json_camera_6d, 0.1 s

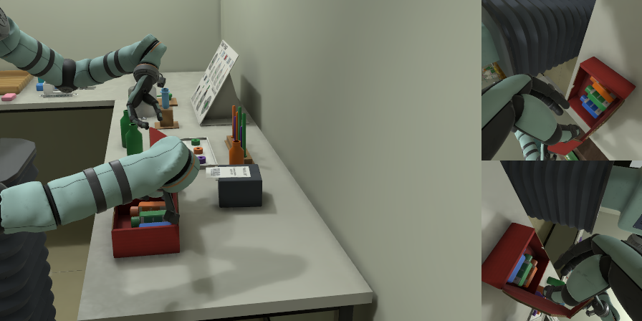R -168 67 1094, 23 33 91, -96 -10 27, 26, tips 13 20 105, 18 59 105, 3 59 105. L -219 -98 1392, 56 76 -33, 82 -49 29, 25, tips 12 -21 105, 18 -58 105, 3 -59 105. Base. Camera 1383, 0 -94 -34
{"right": {"position": [-0.168, 0.067, 1.094], "rotation": [-0.181, 0.937, -0.298, -0.957, -0.098, 0.273], "gripper": 0.026, "thumb": [0.013, 0.020, 0.105], "index": [0.018, 0.059, 0.105], "middle": [0.003, 0.059, 0.105]}, "left": {"position": [-0.219, -0.098, 1.392], "rotation": [-0.063, 0.436, 0.898, 0.823, -0.485, 0.294], "gripper": 0.025, "thumb": [0.012, -0.021, 0.105], "index": [0.018, -0.058, 0.105], "middle": [0.003, -0.059, 0.105]}, "base": [0.000, 0.000, 0.000]}

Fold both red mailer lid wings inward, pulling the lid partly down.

{"right": {"position": [-0.135, 0.054, 1.096], "rotation": [-0.158, 0.934, -0.321, -0.969, -0.083, 0.234], "gripper": 0.026, "thumb": [0.013, 0.020, 0.104], "index": [0.018, 0.058, 0.105], "middle": [0.004, 0.059, 0.105]}, "left": {"position": [-0.192, -0.077, 1.410], "rotation": [-0.267, 0.517, 0.813, 0.849, -0.272, 0.452], "gripper": 0.026, "thumb": [0.012, -0.021, 0.105], "index": [0.018, -0.059, 0.105], "middle": [0.003, -0.059, 0.105]}, "base": [0.000, 0.000, 0.000]}
